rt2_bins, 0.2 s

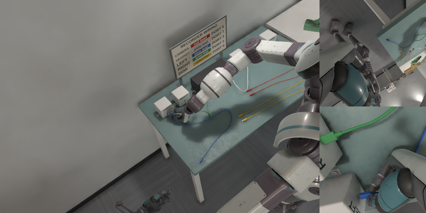R 788 -89 39, 95 15 -26, -27 8 -96, 0, tips 20 47 152, 24 69 156, 9 55 79. L 537 426 216, -49 -77 41, 18 37 91, 11, tips 21 -36 153, 23 -80 155, 9 -54 93. Base. Camera 108 777 1560, 40 -47 -79, -88 -44 -19

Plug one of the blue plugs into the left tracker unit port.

0 130 126 128 128 128 128 255 128 128 128 128 128 128 128 129 127 128 128 128 128 128 128 232 128 128 128 128 128 128 128 128 128 128 128 128
